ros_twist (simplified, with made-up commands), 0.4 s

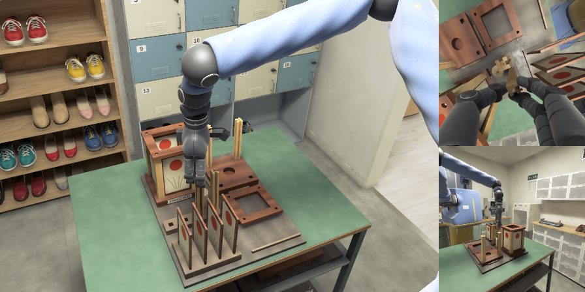R 729 -24 186, 0 0 -100, -80 61 0, 4, tips 0 -16 176, 15 18 178, -15 3 176. Base. Camera 67 369 880, 65 -46 -61, -56 -83 2

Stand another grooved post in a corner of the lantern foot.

twist: {linear: {x: -0.001, y: 0.000, z: 0.178}, angular: {x: -0.04, y: -0.03, z: -0.27}}
gripper: {position: 0.000}
thumb: {thumb_x: 0.000, thumb_y: 0.000, thumb_z: 0.000}
index: {index_x: 0.000, index_y: 0.000, index_z: 0.000}
middle: {middle_x: 0.000, middle_y: 0.000, middle_z: 0.000}
cmd_vel: {linear: {x: 0.000, y: 0.000}, angular: {z: 0.000}}
